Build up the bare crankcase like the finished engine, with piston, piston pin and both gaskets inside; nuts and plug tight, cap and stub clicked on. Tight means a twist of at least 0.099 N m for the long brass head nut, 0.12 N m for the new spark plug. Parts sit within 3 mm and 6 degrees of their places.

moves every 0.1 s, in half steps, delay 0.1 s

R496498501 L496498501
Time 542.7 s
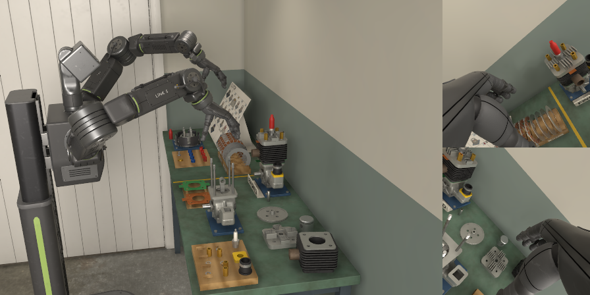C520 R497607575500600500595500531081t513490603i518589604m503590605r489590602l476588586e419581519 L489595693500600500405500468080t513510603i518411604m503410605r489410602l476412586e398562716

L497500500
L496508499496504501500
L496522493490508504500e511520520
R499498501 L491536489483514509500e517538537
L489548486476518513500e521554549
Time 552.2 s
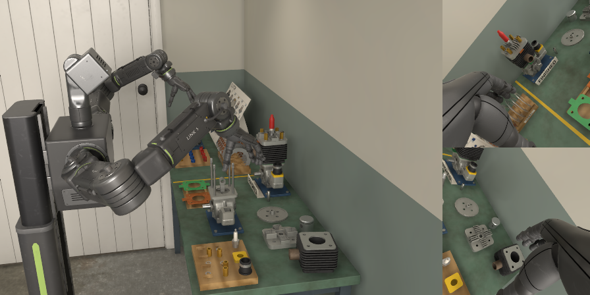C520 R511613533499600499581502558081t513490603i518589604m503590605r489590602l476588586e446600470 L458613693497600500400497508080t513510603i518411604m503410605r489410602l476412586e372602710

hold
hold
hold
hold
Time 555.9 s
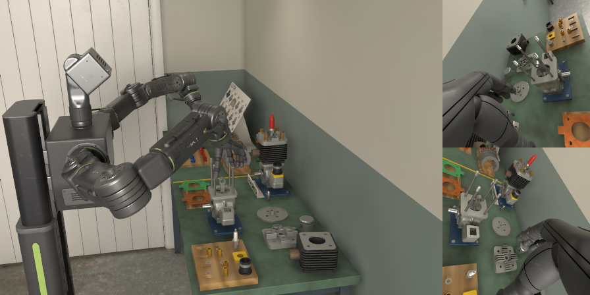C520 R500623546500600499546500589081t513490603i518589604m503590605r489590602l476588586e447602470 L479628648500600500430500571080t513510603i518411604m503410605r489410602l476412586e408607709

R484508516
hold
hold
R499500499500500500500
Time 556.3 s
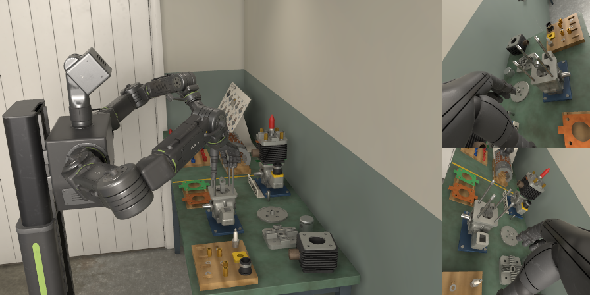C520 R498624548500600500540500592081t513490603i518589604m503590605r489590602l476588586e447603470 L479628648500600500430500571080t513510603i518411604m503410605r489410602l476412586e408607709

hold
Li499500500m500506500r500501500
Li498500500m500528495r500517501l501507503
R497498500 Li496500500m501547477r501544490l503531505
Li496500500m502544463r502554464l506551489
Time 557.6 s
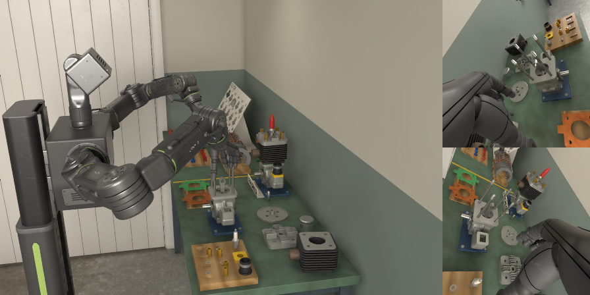C520 R498624548500600500540500592081t513490603i518589604m503590605r489590602l476588586e447603470 L479633650500600500434500575050t512505604i513422604m505463562r492466556l482467551e407609710

L507614549500536500500i500510488
L507620552500538500500i500510492
L506622551500538500500i500509496
L506622551500536500500t498505491i500503499
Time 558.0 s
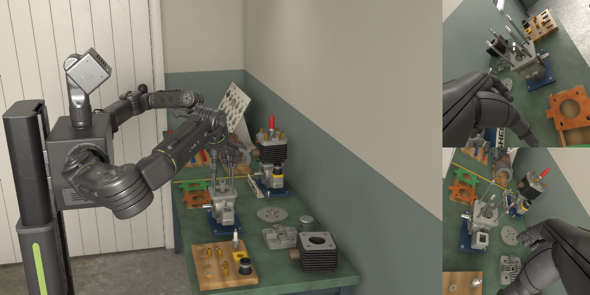C520 R498624548500600500540500592081t513490603i518589604m503590605r489590602l476588586e447603470 L481653659500600499452500587030t514492605i513435592m505463562r492466555l482467550e405617711

L507620552501536499500t499500488i501503500e514528497
L507618552501536499500t500493491i500502500
L507614549501536499500t501489494
L506602542501532499500t500497500
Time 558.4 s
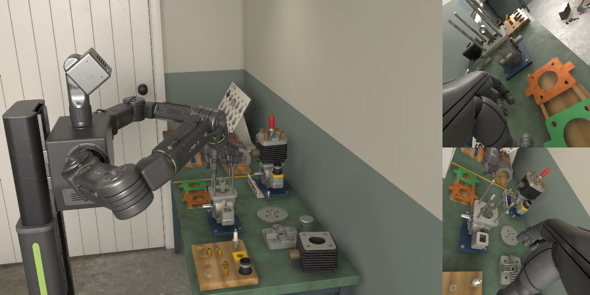C520 R498624548500600500540500592081t513490603i518589604m503590605r489590602l476588586e447603470 L482674668500600499472501596025t513488592i514438591m505463562r492466555l482467550e408623710

L504584535501526499500t500498500i501506498m500500499r500500499l500500499
L501552521501516499500t500497499i500501500m499500500r500500501l500499500
Lt500496497i500503499m500500499r500500499
L499504501t500499498i499497501m500500501r500500501l500500501
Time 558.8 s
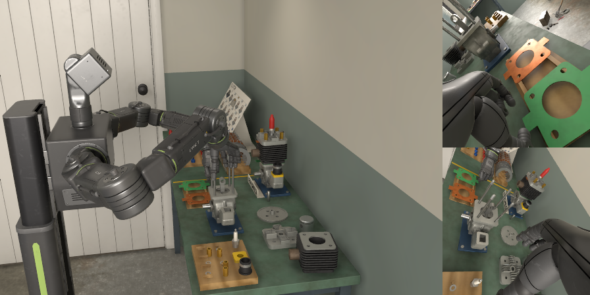C520 R498624549500600500540500592081t513490603i518589604m503590605r489590602l476588586e447603470 L483686673500600499483501599019t513484591i514441591m505463562r492466555l482467550e411627709

Lt500499500
hold
Li500499500
hold
L499502499t500500499
L499510499
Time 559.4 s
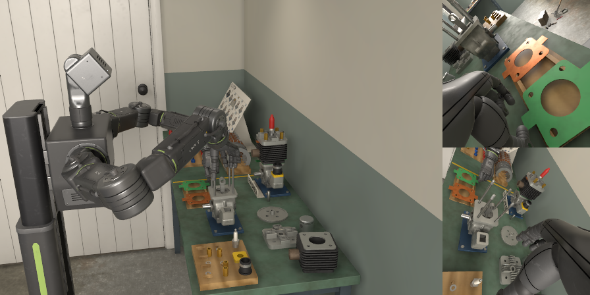C520 R498624548500600500540500592081t513490603i518589604m503590605r489590602l476588586e447603470 L483686673500600500483500599019t513483591i514438591m505463563r492466556l482467550e411627709

L497518500
L499522501
L499522501
L500522500
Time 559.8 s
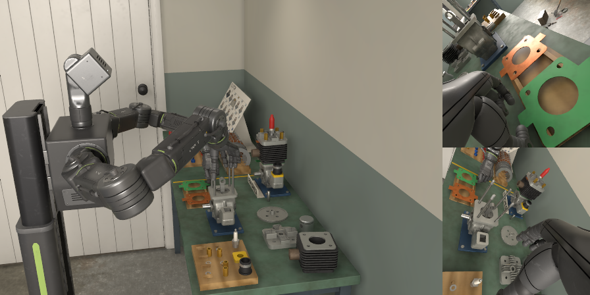C520 R498624548500600500540500592081t513490603i518589604m503590605r489590602l476588586e447603470 L483689673500600500483500599019t513483590i514438591m505463563r492466556l482467550e411628709

L499518499
L499512499
L499506499500502500500
hold
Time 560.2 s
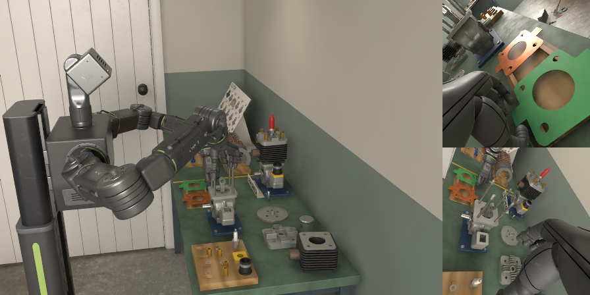C520 R498624548500600500540500592081t513490603i518589604m503590605r489590602l476588586e447603470 L483692673500600500483500599019t513483590i514438591m505463563r492466556l482467550e412629708

hold
hold
L497498500t501495500i501505500
hold
hold
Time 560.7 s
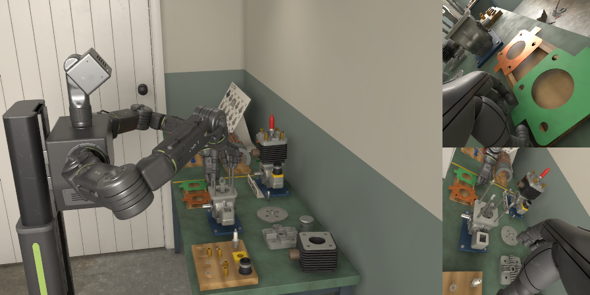C520 R498624548500600500540500592081t513490603i518589604m503590605r489590602l476588586e447603470 L483692673500600500484500599016t514481590i514441591m505463563r492466556l482467550e412629708

Li500505500
Lt500499500i500505500
Lt500498500
Lt500501500i500501500
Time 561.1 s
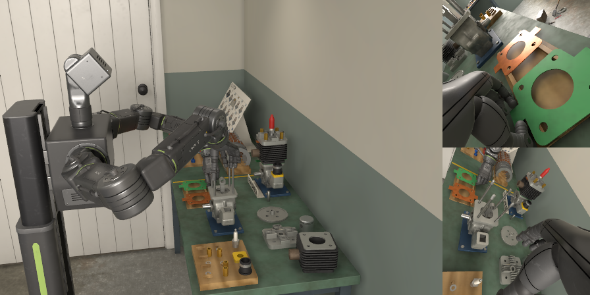C520 R498624548500600500540500592081t513490603i518589604m503590605r489590602l476588586e447603470 L483692673500600500484500599011t514478590i515446592m505463563r492466556l482467550e412629708

Lt500497499i500504498m500500499r500500499l500500499
Lt501492497i502508496m500500497r500500497l501500498
Lt501489496i502510495
Lt501494498i501506497m500500497l501500498
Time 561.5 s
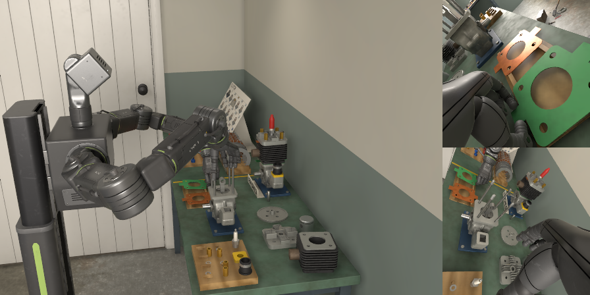C520 R498624548500600500540500592081t513490603i518589604m503590605r489590602l476588586e447603470 L483692673500600500484500599008t514476590i515447591m505463561r492466554l482467549e412629708

Lt500498500i500503499m500500497r500500498l500500498
L499498499t500499500i500502499r500500498l500500498
L499494499
L499490499
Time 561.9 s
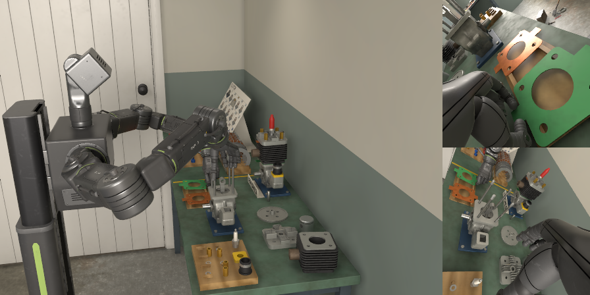C520 R498624548500600500540500592081t513490603i518589604m503590605r489590602l476588586e447603470 L483692673500600500484500599008t514476590i515447591m505463558r492466552l482467547e412629708

L499482499
L497474500
L497464500
L497466500
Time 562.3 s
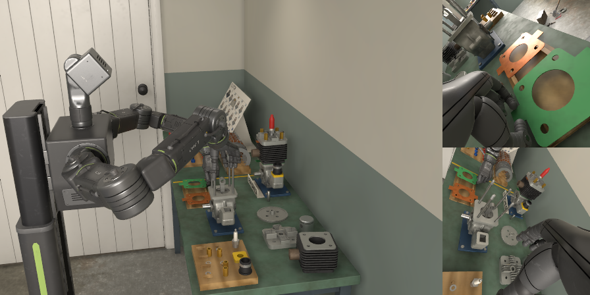C520 R498624548500600500540500592081t513490603i518589604m503590605r489590602l476588586e447603470 L483689673500600500484500599008t514476590i515447591m505463557r492466551l482467546e411628709

L499476499
Lm500500501r500499500l500499500
hold
hold
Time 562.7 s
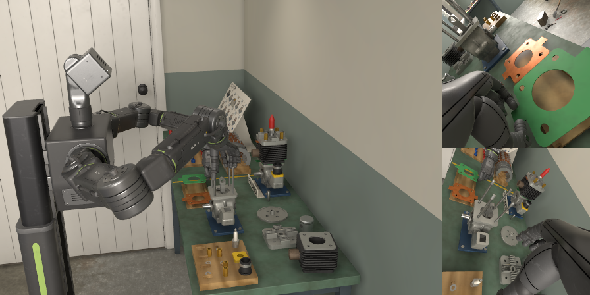C520 R498624548500600500540500592081t513490603i518589604m503590605r489590602l476588586e447603470 L483685673500600500484500599008t514476590i515447591m505463558r492466551l482466546e411627709

R500488497510492496500 L499462499
R501478496521484490500 L500424497e500472503
R503470492531480489500 L504390484e504464501
R501468490534478489500 L511382466501498499500e513458499
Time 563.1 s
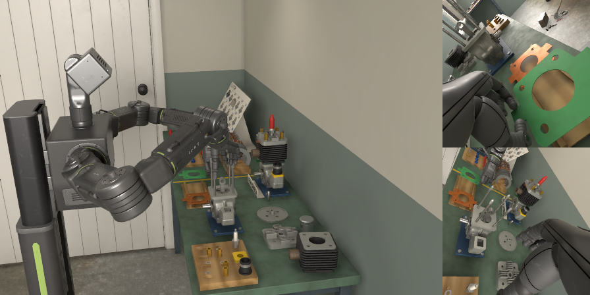C520 R499621548504599510533489594081t513490603i518589604m503590605r489590602l476588586e446605468 L483675672500600500484500599008t514476590i515447591m505463558r492466551l482466546e410623709

R504468490533478490500 L521386445e533464490
R506470492533478490500 L530396428
R503480494523484494500 L535408414501500501500
L538418402503500500500
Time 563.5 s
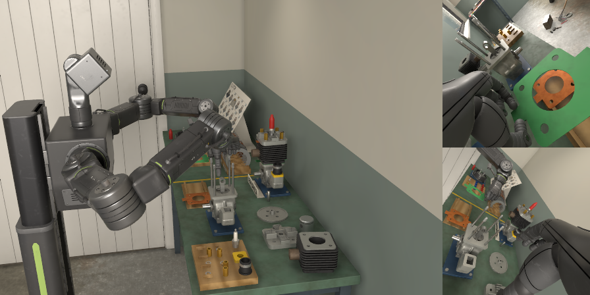C520 R500616548506595529520470593081t513490603i518589604m503590605r489590602l476588586e443608466 L488657661500600501483499599008t514476590i515447591m505463558r492466551l482466546e417617707

R499496499 L539426395
L541430394e571456455
L541432394e569446448
L542432395501498499500e572446439
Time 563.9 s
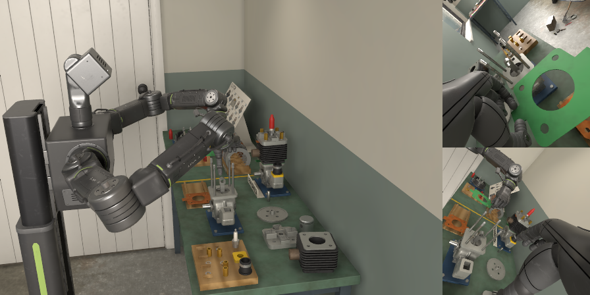C520 R500616547506595530519469593081t513490603i518589604m503590605r489590602l476588586e443608466 L496644643500600502483498599008t514476590i515447591m505463558r492466551l482466546e430610700

L542434392e571452432
L542434392
L542436392500500497500
L542444392
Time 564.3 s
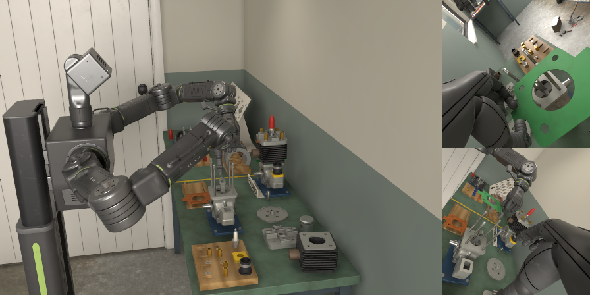C520 R500616547506595530519469593081t513490603i518589604m503590605r489590602l476588586e443608466 L504633625500600503482497598008t514476590i515447591m505463558r492466551l482466546e442602687

L541470394500498497500e559476412
L538502402501498499500e549488419
L525538432
L513558467500500497500
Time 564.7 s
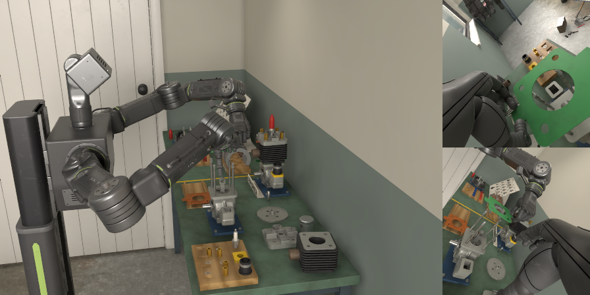C520 R500616547506595530519469593081t513490603i518589604m503590605r489590602l476588586e443608466 L511631607500600505482496598008t514476590i515447591m505463558r492466551l482466546e452599673

L501550493
L497528503
hold
hold
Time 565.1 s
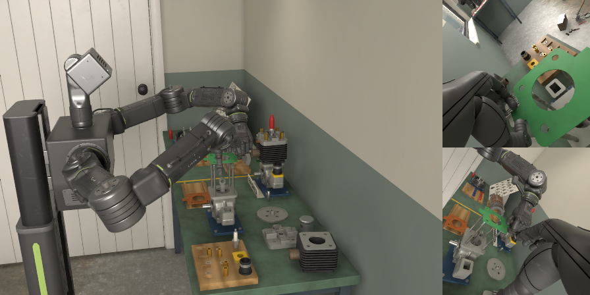C520 R500616547506595530519469593081t513490603i518589604m503590605r489590602l476588586e443608466 L512638606501600504482496598008t514476590i515447591m505463558r492466551l482466546e452603674

hold
hold
hold
R497498506 L497500506
R496498507
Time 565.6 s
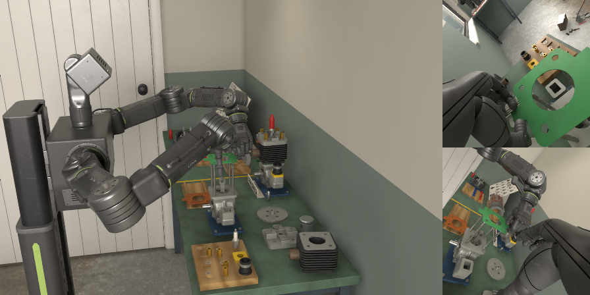C520 R500616547506595530519469593081t513490603i518589604m503590605r489590602l476588586e443608466 L512638606501600504482496598008t514476590i515447591m505463558r492466551l482466546e452603674

hold
L497498503
hold
hold
L497502503
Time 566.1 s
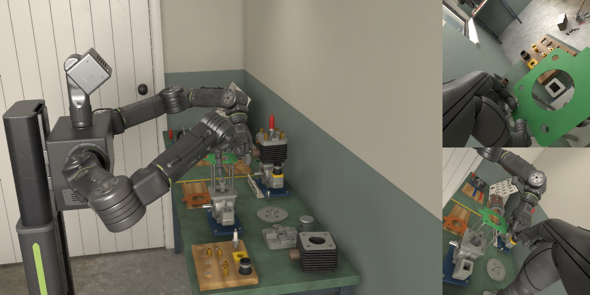C520 R500616548506595530519469593081t513490603i518589604m503590605r489590602l476588586e443608466 L512638607501600504482496598008t514476590i515447591m505463558r492466551l482466546e452603674

L497506503
L497508503
L499510501
L497510500
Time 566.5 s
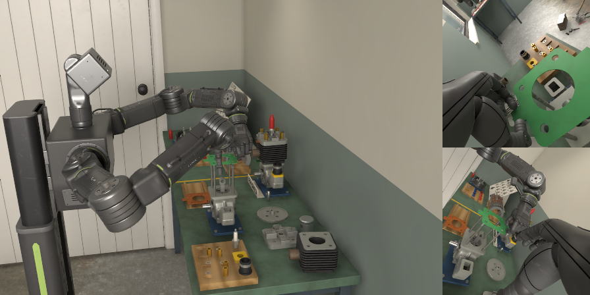C520 R500616548506595530519469593081t513490603i518589604m503590605r489590602l476588586e443608466 L512639607501600504482496598008t514476590i515447591m505463558r492466551l482466546e452604674

L497510500
L496512501
L497512503
L497510503
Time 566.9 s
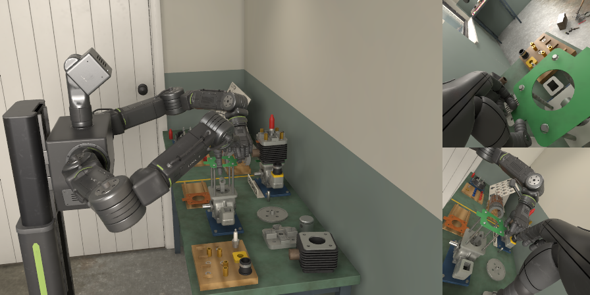C520 R500616548506595530519469593081t513490603i518589604m503590605r489590602l476588586e443608466 L512641607502600504482496598008t514476590i515447591m505463558r492466551l482466546e452605675

hold
hold
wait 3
L497498500t501499499i500502500
hold
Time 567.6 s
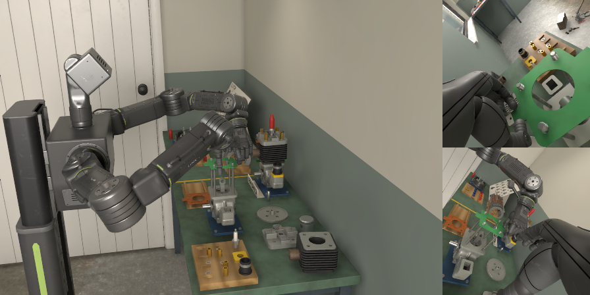C520 R500616548506595530519469593081t513490603i518589604m503590605r489590602l476588586e443608466 L512642607501600504482496598008t514476590i515447591m505463558r492466551l482466546e452605675

hold
hold
L497512500
L497530500
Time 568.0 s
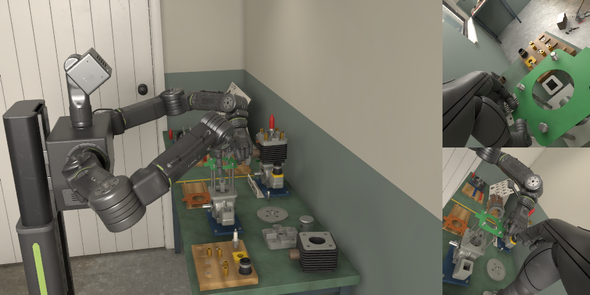C520 R500616548506595530519469593081t513490603i518589604m503590605r489590602l476588586e443608466 L512642607502600504482496598008t515476590i515447592m505463558r492466551l482466546e452605675

L496548501e503520503
L497558503e503524503
L497566503e503528503
L497568503e504532501
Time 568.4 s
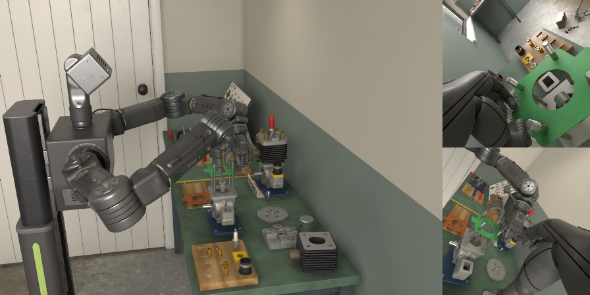C520 R500616548506595530519469593081t513490603i518589604m503590605r489590602l476588586e443608466 L512650607501600504482496598008t515476590i515447592m505463558r492466551l482466546e452609676

L499564501e501530501
Re501496501 L499558501
L497548500
L496538501
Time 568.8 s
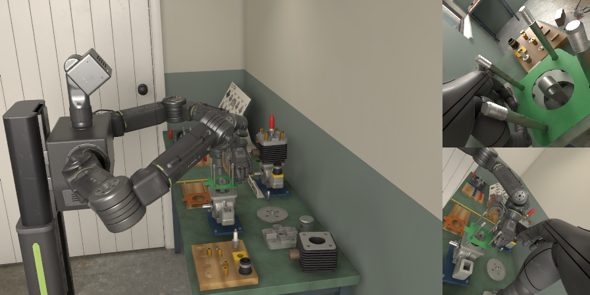C520 R500616548506595530519469593081t513490603i518589604m503590605r489590602l476588586e443608466 L512662607501600504482496598008t515476590i515447592m505463558r492466551l482466546e453614676

L496526501
L497516503
L499510501
L499506501
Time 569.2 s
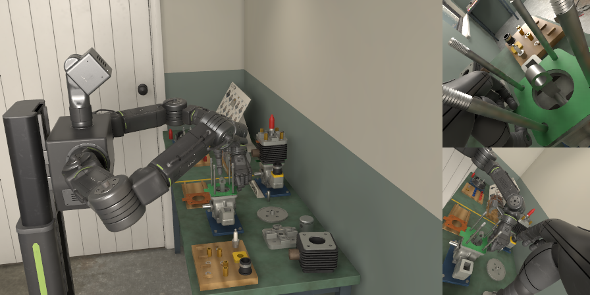C520 R500616548506595530519469593081t513490603i518589604m503590605r489590602l476588586e443607466 L512666607501600504482496598008t515476590i515447592m505463558r492466551l482466546e453616676

Li500501500
Lt500501500i500499500
Li500498500
Lt500503500i500497500
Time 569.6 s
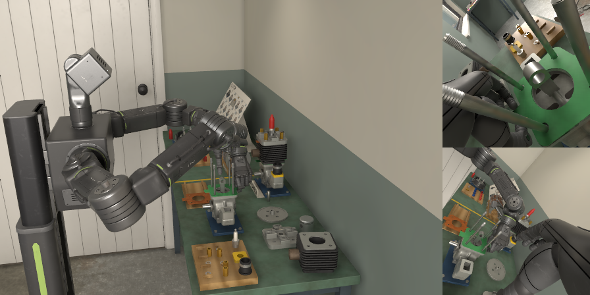C520 R500616548506595530519469593081t513490603i518589604m503590605r489590602l476588586e443607466 L512667607501600504482496598009t515476590i515447591m505463558r492466551l482466546e453616676

Lt499503500i499497500
Lt499506500i499493500m500500501r500500501l500500501
Lm500500502r500500502
Lm500500503l500501502
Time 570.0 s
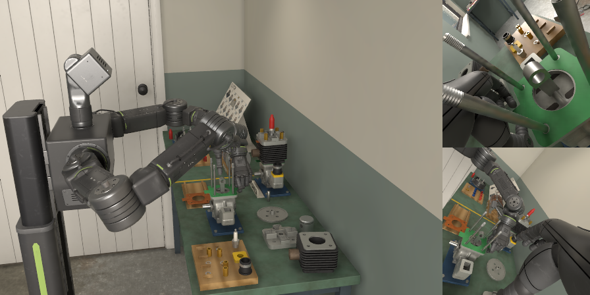C520 R500616548506595530519469593081t513490603i518589604m503590605r489590602l476588586e443607466 L512667607501600504482496598016t514481590i514441592m505463559r492466552l482466547e453616676

Lr500500502l500501502
Lm500500502l500501502
Lr500500502
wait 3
Ri501500500r500493501l500499501
Rm501500500r500468497l501483506
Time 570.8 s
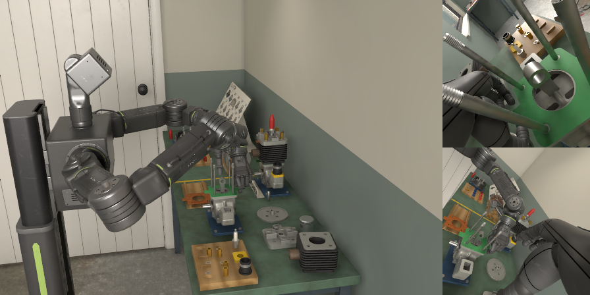C520 R500616548506595530519469593081t513490603i518589604m503590605r489590602l476588586e443607466 L512667607501600504482496598019t514483590i514438592m505464562r492466555l482467550e453616676

Ri502500500m502500500r501447476l505456499
Rr502454458l506447476
Rr502475461l504464460
Rr500496477l501487466
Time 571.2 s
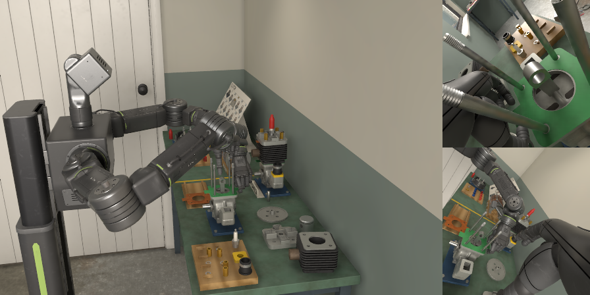C520 R500616548506595530519469593081t513490603i520589604m505590605r491535572l482537577e443607466 L512667607501600504482496598019t514483590i514438592m505464562r492466555l482467550e453616676

Rr500499493l500501485
Rr500500495l500501495
R511512508499504499500t500505501i500492501m500494500 L499498501
R535534524497514500500t500511501i500487501m500489500 L503494503
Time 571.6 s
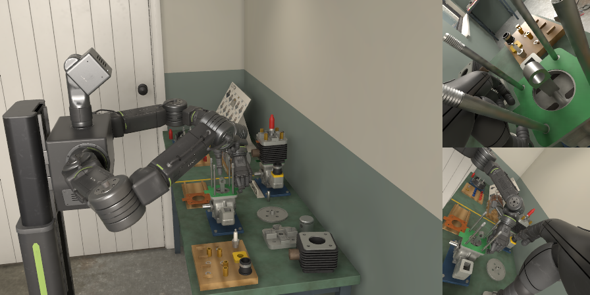C520 R500616548506595530519469593081t513489603i520589604m505590605r491533557l482533551e443607466 L512667607501600504482496598019t514483590i514438592m505464562r492466555l482467550e453616676

R561558538493524501500t500509501i500491501m500488500 L508484503
R579572548492530503500t500506500i500496500m500495500 L511470503
R588580551492534503500t500505500i500498500m500496500e559490542 L514454520497498500500
R589582552492534503500t500505501i500497500m500498500r500500499l501500499e558484547 L517440551493492499500
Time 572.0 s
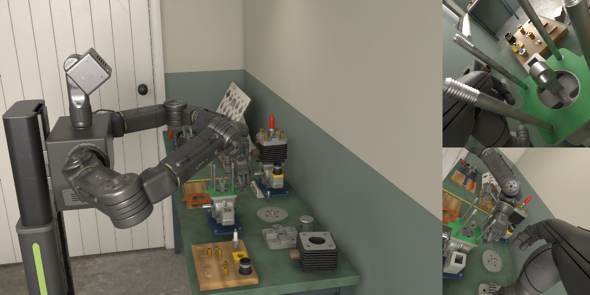C520 R511626554508596526532473591066t513500604i520578606m505578605r491534556l482533550e451607471 L514664607501600504482496598019t514483590i514438592m505464562r492466555l482467550e453615675

R591582554493536501500t500502500i500499500l501500500e564488555 L520430582487488499500
R589582555492536500500t500505500i500499500m500498500e567490564 L520424599486484497500
R589582555492536503500t500510500i500496500m500496500r500501498l500500498e569494572 L514422605486484497500
R591582554492536503500t500501500i500499500m500499500r500501500l500499500e569494580 L504422603486484497500
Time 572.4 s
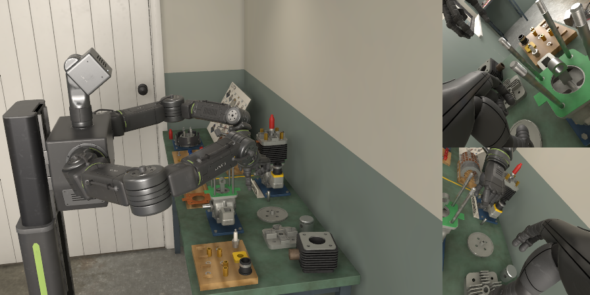C520 R527641563511598519551478583058t513505605i520575606m505576605r492533555l482533550e462605482 L517652620503600497474503597019t514483590i514438592m505464562r492466555l482467550e448612683

R592582552493536504500t500496500i500501500r500500501e569500589 L486420599486484497500
R592582552493534501500m500502500l500500501e569504600 L466422596486484497500
R591582554494534503500m500501500e567512609 L445424586486484497500
R591582554493536504500e561526614 L427430579486484497500
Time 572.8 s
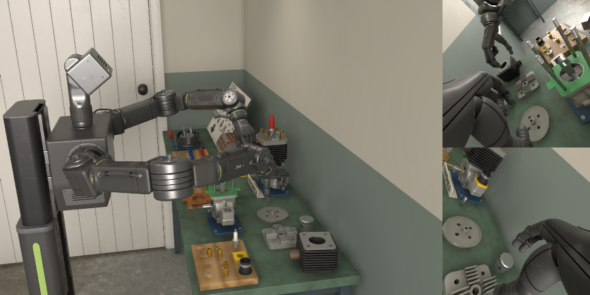C520 R543655572510599512567484572059t513504605i520575606m505575605r492534556l482533550e473605498 L515639637505599489465512593019t514483590i514438592m505464562r492466555l482467550e437609694

R592582552493536504500e555538623 L412434568486484494500
R591582551493536504500e548548633 L403438561486484494500
R584576547494532503500 L397442555486486494500
R572564541496528501500 L394442553486486497500
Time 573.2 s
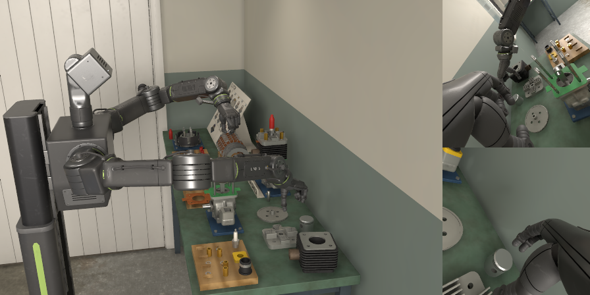C520 R559670581508599506581490557060t513503605i520576606m505575605r492534556l482533550e482612519 L500627649511598481457521588019t514483590i514438592m505464562r492466555l482467550e418609706

R552546530499520501500 L397446550487486496500
R530524516 L401448545487486496500
R510510504499506499500 L422460533492490497500
L453476516494494500500
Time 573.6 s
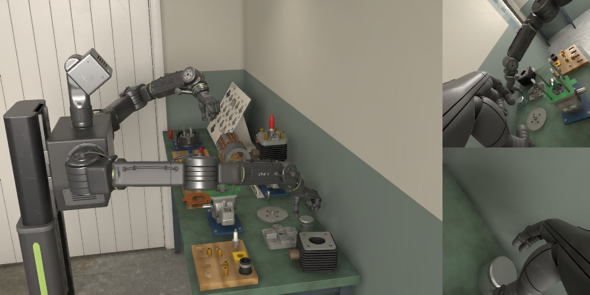C520 R567677586507600504587492549060t513503605i520576606m505575605r492534556l482533550e483619531 L483618657516595475450530582019t514483590i514438592m505464562r492466555l482467550e400611712

hold
hold
hold
hold
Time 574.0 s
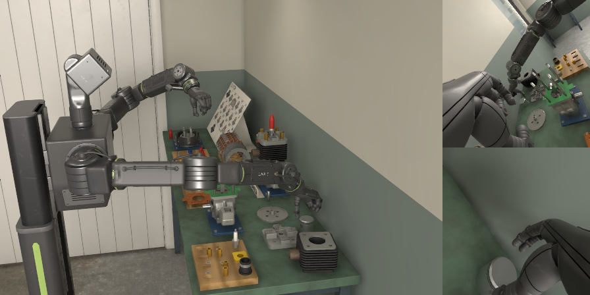C520 R567678586508600504587492548060t513503605i520576606m505575605r492534556l482533550e483619532 L479616659516595474449531580019t514483590i514438592m505464562r492466555l482467550e398611712

hold
hold
R497496494 L499498496
R496496493
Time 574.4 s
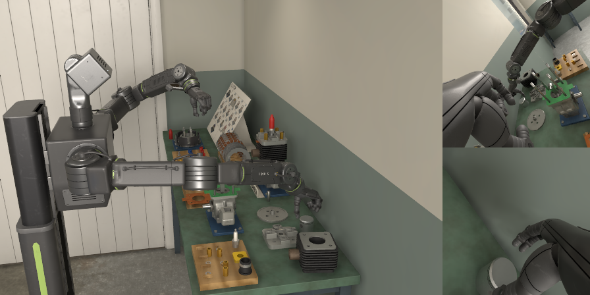C520 R567678586508600504587491548060t513503605i520576606m505575605r492534556l482533550e483619532 L479616659516595474449531580019t514483590i514438592m505464562r492466555l482467550e398611712

L499498496
hold
R497498497
hold
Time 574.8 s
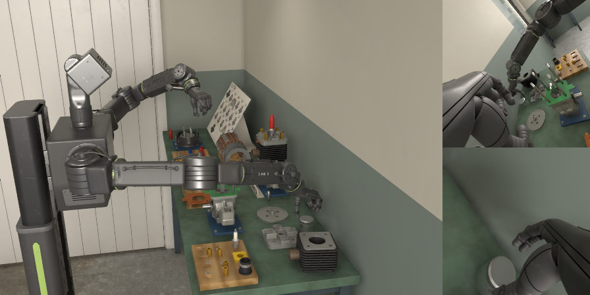C520 R567677585508600504587491548060t513503605i520576606m505575605r492534556l482533550e483619531 L479616658516595474449531580019t514483590i514438592m505464562r492466555l482467550e398611712

hold
R499506496
R499514493
R499520493
R499524496
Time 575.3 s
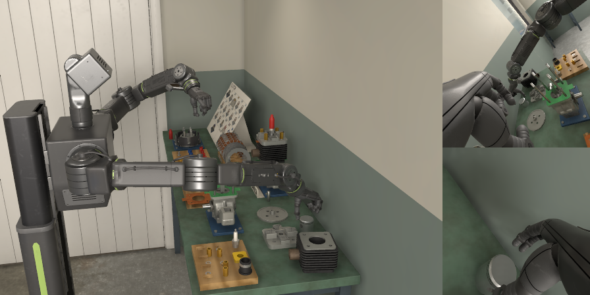C520 R567679585508600504587492548060t513503605i520576606m505575605r492534556l482533550e483620531 L479616658516595474449531580019t514483590i514438592m505464562r492466555l482467550e398611712

R497522497
R497520500
R496514499
R496508499
